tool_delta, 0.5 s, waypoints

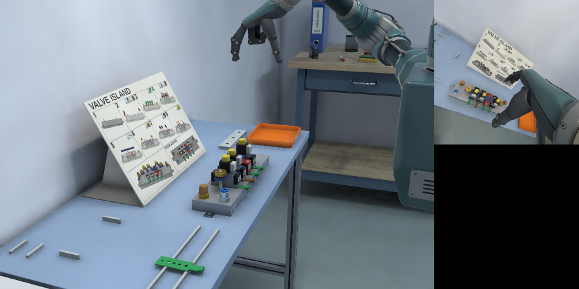R 95 188 1147, 0 100 0, -89 0 45, 96, tips 15 -11 123, 23 101 125, 6 105 125, -10 40 67, -22 39 61. Base. Camera 556, 0 34 94, 100 1 0

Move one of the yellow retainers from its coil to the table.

R523530605499500494458t500525501i501476500m500476500r499500500l500501499 B500500500
